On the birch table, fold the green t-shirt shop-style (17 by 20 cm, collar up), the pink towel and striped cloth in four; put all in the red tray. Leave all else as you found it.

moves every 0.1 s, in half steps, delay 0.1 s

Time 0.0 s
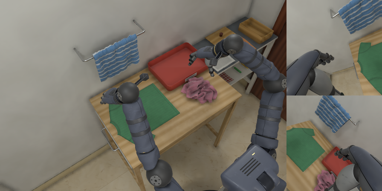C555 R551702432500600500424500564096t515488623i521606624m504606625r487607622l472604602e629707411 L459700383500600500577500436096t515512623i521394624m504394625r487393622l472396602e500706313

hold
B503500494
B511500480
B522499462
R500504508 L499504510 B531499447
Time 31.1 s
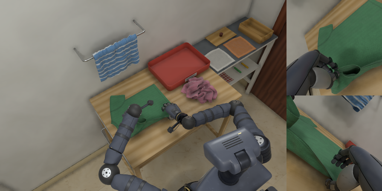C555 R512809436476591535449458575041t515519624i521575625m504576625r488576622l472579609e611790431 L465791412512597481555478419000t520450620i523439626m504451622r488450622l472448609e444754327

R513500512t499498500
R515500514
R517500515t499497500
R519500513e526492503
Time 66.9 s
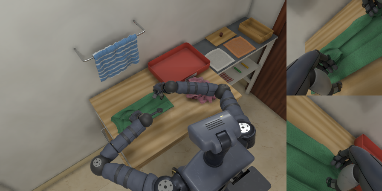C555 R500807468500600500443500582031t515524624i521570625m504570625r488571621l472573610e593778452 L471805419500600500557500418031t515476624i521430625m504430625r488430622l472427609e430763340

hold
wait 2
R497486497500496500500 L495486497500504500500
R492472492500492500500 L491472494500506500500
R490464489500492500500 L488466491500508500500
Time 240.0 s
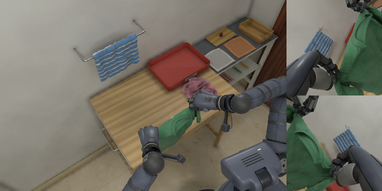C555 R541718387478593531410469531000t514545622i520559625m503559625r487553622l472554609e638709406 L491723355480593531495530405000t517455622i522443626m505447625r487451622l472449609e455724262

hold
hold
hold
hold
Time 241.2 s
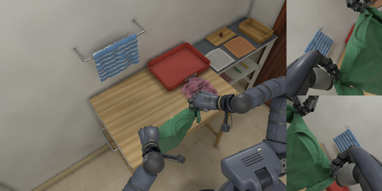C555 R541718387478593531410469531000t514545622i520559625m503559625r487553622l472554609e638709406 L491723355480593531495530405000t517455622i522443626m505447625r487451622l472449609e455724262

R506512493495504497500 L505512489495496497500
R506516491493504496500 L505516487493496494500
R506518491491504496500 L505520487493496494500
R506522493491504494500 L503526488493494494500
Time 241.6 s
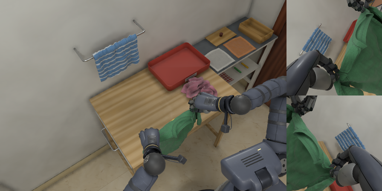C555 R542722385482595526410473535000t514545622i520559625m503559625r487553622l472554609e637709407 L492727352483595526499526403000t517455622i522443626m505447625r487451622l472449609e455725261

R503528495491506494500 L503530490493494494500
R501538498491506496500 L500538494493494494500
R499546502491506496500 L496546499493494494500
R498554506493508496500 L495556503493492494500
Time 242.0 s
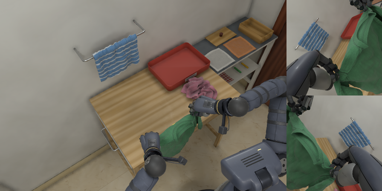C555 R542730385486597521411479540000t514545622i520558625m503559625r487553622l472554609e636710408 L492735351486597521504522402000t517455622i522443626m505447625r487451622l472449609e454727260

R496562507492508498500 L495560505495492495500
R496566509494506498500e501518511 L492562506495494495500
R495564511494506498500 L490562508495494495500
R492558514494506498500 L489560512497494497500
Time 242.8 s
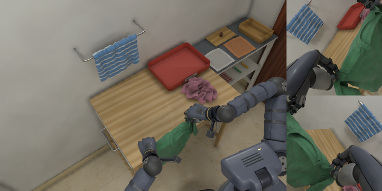C555 R538752390490598515414484548000t514545622i520558625m503559625r487553622l472554609e634719413 L488757356490598516513517402000t517455622i522443626m505447625r487451622l472449609e452735260

R485532527 L484534523
R485528525498504499500 L486528521498498499500
R486524523 L487524519
R489520520 L487520517500498500500
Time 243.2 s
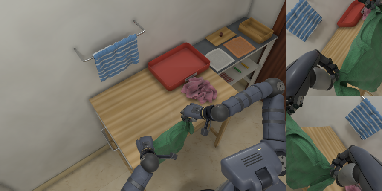C555 R535758396490599514415484550000t514545622i520558625m503559625r487553622l472554609e632722415 L485763361490599514514516402000t517455622i522443626m505447625r487451622l472449609e451736263

R492518516 L488518513
R495512511 L494512507
L498506501
hold
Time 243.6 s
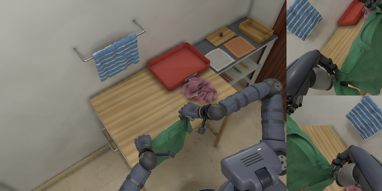C555 R534760398490599514415484550000t514545622i520558625m503559625r487553622l472554609e631724416 L484765363490598514515516402000t517455622i522443626m505447625r487451622l472449609e450737264

hold
hold
hold
hold
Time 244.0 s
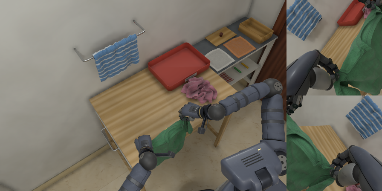C555 R534760398490599514415484550000t514545622i520558625m503559625r487553622l472554609e631724416 L484765363490598514515516402000t517455622i522443626m505447625r487451622l472449609e450737264

B502500500
B511500500
B526500500
B541500500
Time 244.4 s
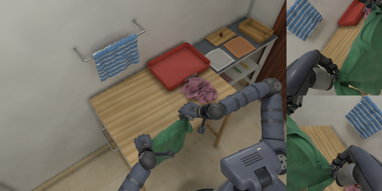C555 R532759400490598515415484550000t514545622i520558625m503559625r487553622l472554609e629724420 L482764365490598515515516402000t517455622i522443626m505447625r487451622l472449609e448737268

B552500500
B557500500
B556500500
B549500500
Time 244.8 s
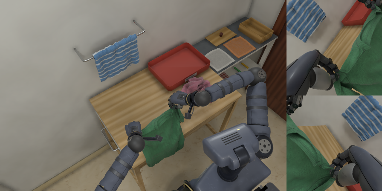C555 R518760421490599514415484550000t514545622i520558625m503559625r487553622l472554609e616724439 L468765386490599514515516402000t517455622i522443626m505447625r487451622l472449609e435737287

B538500500
B523500500
hold
hold
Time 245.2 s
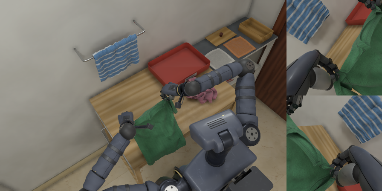C555 R511760430490599514415485550000t514545622i520558625m503559625r487553622l472554609e610724448 L462765395491599514515515402000t517455622i522443626m505447625r487451622l472449609e428737296

hold
hold
hold
hold
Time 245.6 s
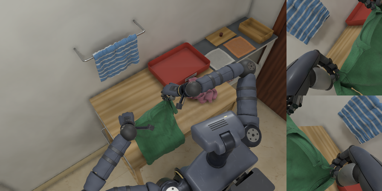C555 R512760430490599514415484550000t514545622i520558625m503559625r487553622l472554609e610724448 L462765395490598514515516402000t517455622i522443626m505447625r487451622l472449609e429737296

hold
hold
hold
hold
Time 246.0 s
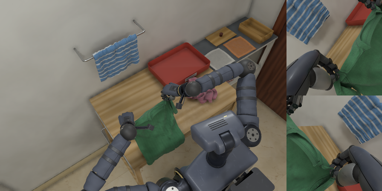C555 R512760429490598514415484550000t514545622i520558625m503559625r487553622l472554609e610724448 L462765394490598515515516402000t517455622i522443626m505447625r487451622l472449609e429737296

R500500500 L500500500
R499502502 L499502502
R495508511498502499500 L494508509498498499500
R489518520 L488516515
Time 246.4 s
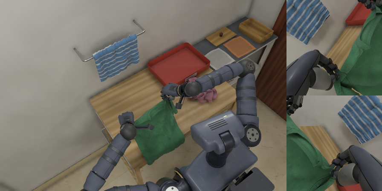C555 R511760430490599514415485550000t514545622i520558625m503559625r487553622l472554609e609724448 L462765395490599514515515402000t517455622i522443626m505447625r487451622l472449609e429737297

R485524525497504497500 L484522521497496497500
R482528528495504497500 L481526524497496495500
R481530532495504497500 L478528527495496497500
R478534538495506497500 L475532533495494497500
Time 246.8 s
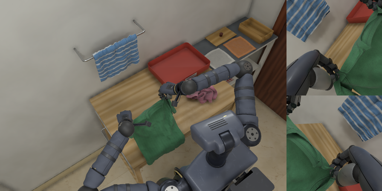C555 R507766437493599510416488553000t514545622i520558625m503559625r487553622l472554609e607728450 L458771401493599511519512402000t517455622i522443626m505447625r487451622l472449609e428738301

R474540545495508497500 L471536538493494496500
R468546550493508496500 L468542543493494494500
R465550553491508494500e471522507 L465544547491492494500
R464550557489508493500e465522505 L462546550489490493500
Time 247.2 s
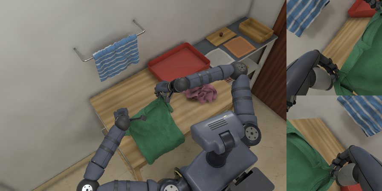C555 R501775445496600506418494557000t514545622i520558625m503559625r487553622l472554609e601733451 L453778409496600505523506403000t517455622i522442626m505447625r487451622l472449609e427740309

R461552560489508493500e464524505 L462548552489492493500
R461554560489510493500r500499500e458526503 L461550554489492493500
R461554560490510491500e454526502 L461548554489492493500e506504555
R462552558490508491500i499476489e451526499 L462546552489492493500
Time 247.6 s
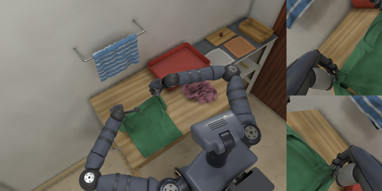C555 R493785457502600497422503562000t514545622i520558625m503559625r487552622l472554609e593738452 L445788420502600497529497404000t517454622i522442626m505447625r487451622l472449609e428741320

R465548555490508491500 L463542548489492493500
R468544552490508491500 L466540543487492493500
R471540546491506494500 L469536539489492495500
R475536541493506494500 L474532535491494496500
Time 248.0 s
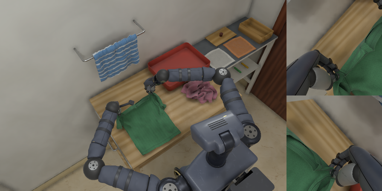C555 R486795468508599488426514566000t515545622i522558625m503559625r487552622l472554609e582743451 L438796430508599488534486407000t517454622i522442626m505447625r487451622l472449609e430743332

R481530534493506494500 L478526529493496496500
R484526529493504494500 L479522525493496496500
R485522527495504495500 L482520522492496498500
R488518524497504495500 L485518517494496498500
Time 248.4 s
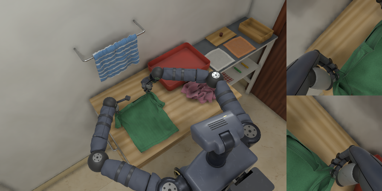C555 R482800474511598483429520567000t515545621i522557625m503559625r487552622l472554609e574747449 L434800436511598483536480409000t517454622i522442626m505447625r487451622l472449609e433746340

R495510513499502498500 L491510510
Rm502487494
R502502501
hold
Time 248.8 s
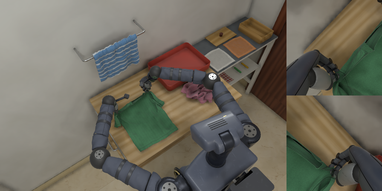C555 R482800475512598483429520567000t515547621i523557625m504558625r487552622l472554609e572748449 L434801437512598483537480409000t517454622i522442626m505447625r487451622l472449609e433746342

hold
hold
L499502498
L499502498
R501508504 L496506499498500499500
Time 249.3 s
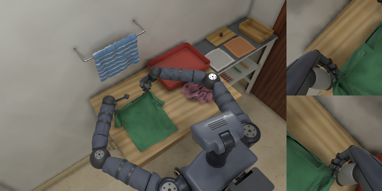C555 R481801475512598483429520567000t515547621i523557625m504558625r487552622l472554609e572748449 L434801437512598483537480409000t517454622i522442626m505447625r487451622l472449609e433746342

R500514508 L495514503
R499522512499500498500 L492522506497500497500
R497526512 L492526508495500497500
R496530514499500498500 L489526510495500497500
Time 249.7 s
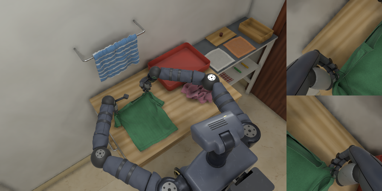C555 R481804476513598482429522567000t515547621i523557625m504558625r487552622l472554609e570750448 L433805438514597480536477410000t517454622i522442626m505447625r487451622l472449609e434748345

R496530514498502499500 L490528508494500498500
R499524512498502499500 L492524506496500499500
R500518508t506532480 L493518504496500499500t504467479m499511494
R501512504t504523488i497482493m500490496r500501500l500501500 Lt502475487i498521491m499508496r500498500l500498500
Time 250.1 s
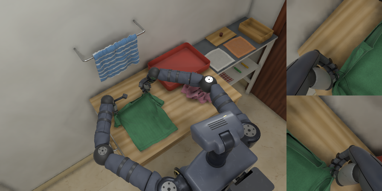C555 R480809478513597480430523567000t515547621i523557625m504558625r487552622l472554609e568753447 L431809439515596477536473410000t517454622i522442626m505447625r487451622l472449609e436751348

R503506503501500498500t502505498i498492497m500495498r500504500l500504500 Lt500494497i498510496m499501499r500494500l500495500
Rt501492503i499499500m500499500r500506500l500506500 Lt497508502i497501499m501496501r500492500l500494500
R503502503t501490503i499500500 Lt496510503i496500499m500495501l500495500
R501502502500500500500t501490503 Lt497511503i498501499m500496501l500495500
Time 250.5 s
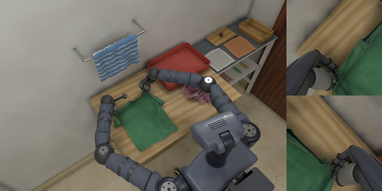C555 R480809479514597480430523567004t515538624i521557625m504557625r487557621l472559609e568753447 L431809439515596477536473411004t516462624i521443626m504443625r487443622l472443609e436751349

Rt500490501i499503500m500504500r500504500l500504500 L500502500t498509501i499498499m500495500r500496500l500494500
Rt500495500i500503500 Lt500504500i500497500m500497500
Rt500499500
Rt500501500
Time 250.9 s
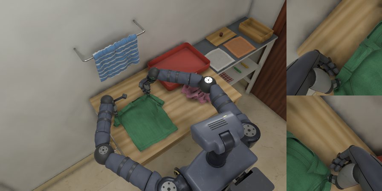C555 R480810479513597480430523567013t515532625i521560625m504560625r487560621l472563609e568753447 L431810439515596477536473411012t515467624i521440625m504440625r487440622l472438609e436751349

Rt500498500i500503500m500503500r500503500l500503500 Lt500503500i500497500m500497500r500496500l500497500
Rr500503500 Li500497500
Lt500502500
hold
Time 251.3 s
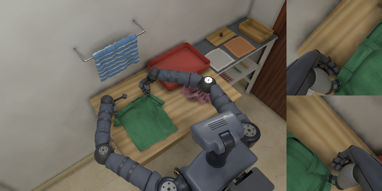C555 R480810479513597480430523567018t515531625i521563625m504563625r487563621l472566609e568753447 L431810439515596477536473411017t515470624i521437625m504437625r487436622l472435609e436751349

Rt500497500i500503500m500503500r500504500l500503500 Lt500503500i500496500m500497500r500497500l500496500
Rt500497500 Lm500497500
hold
hold
Rt500498500i500502500m500502500r500501500l500502500 Lt500502500i500499500m500498500r500499500l500499500
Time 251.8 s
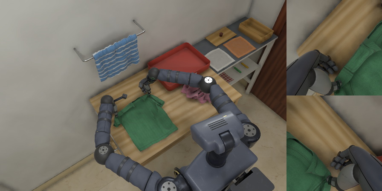C555 R480810479513597480430523567023t515528625i521566625m504566625r487567622l472568609e568754447 L431810439515596477536473411024t515472624i521433625m504434625r487433622l472431609e436751349

R499500502501500502500 L499500504504502501500
R497498505503498503500t500498500i500502500m500502500r500502500l500502500e502492501 L498498508506502502500t500502500i500498500m500498500r500498500l500498500e499502496
R494498507505498503500r500501500 L498498508505502503500e500494500
R490496506507498506500t500498500i500502500m500502500r500502500l500502500 L499498510505502503500t500502500i500498500m500498500r500497500l501497500
R492500506507496506500 L498498514507502504500
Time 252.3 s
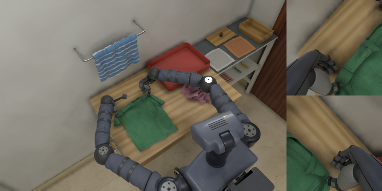C555 R479809480512598483428520567027t515526625i521568625m504568625r487569622l472570609e568753447 L431809441513597480535477409027t515474624i521432625m504432625r487431622l472429609e436751349

R492500508507496506500t500497500i500503500m500503500r500503500l500503500 L498498514509504504500t500503500i500497500m500497500r500497500l500497500
R490498508509496506500 L495498517511504507500i500498500
R487496509511496507500t500497500i500503500m500503500r500503500l500503500 L495498519511504507500t501503500i500497500m500497500r500498500l500498500
R484496512512494509500 L496496524513506507500
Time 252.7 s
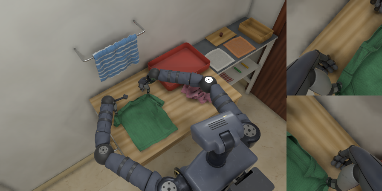C555 R477809482507599489426513566033t514523625i521571625m504571625r487572622l472573609e569753448 L430809445509599486533484407033t514477624i521429625m504429625r487428622l472426609e436751349

R481498516512492509500t501497500i500503500m500502500r500502500l500503500 L495496528513508507500t500503500i500497500m500497500r500497500l500497500
R476498519514490510500 L493496533514510510500m500498500l500498500
R472498521516490510500t500497500i500502500m500502500r500502500l500502500 L494498540516510510500t500503500i500498500m500498500r500497500l500497500
R474496522515488512500t500498500m500502500 L494498540516512510500
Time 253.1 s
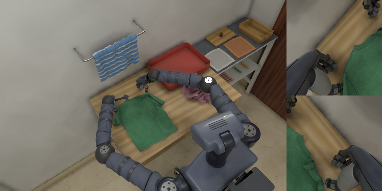C555 R472809486501600499421501562039t515520624i521574625m504573625r487574622l472576609e567755447 L428808452502600496528495404039t515480624i521426625m504426625r487425622l472424609e437753351

R480492522515488512500t500498500i500502500m500502500r500502500l500502500 L491494535516512510500t500502500i500498500m500498500r500498500l500498500
R492482514516490510500m500502500 L488480522517510513500t500502500
R504468507516490510500t500498500i500502500r500502500l501502500 L488466507519510513500t500502500l500499500e487488478
R515448506514492508500 L485448494519508513500m500499500e481478468
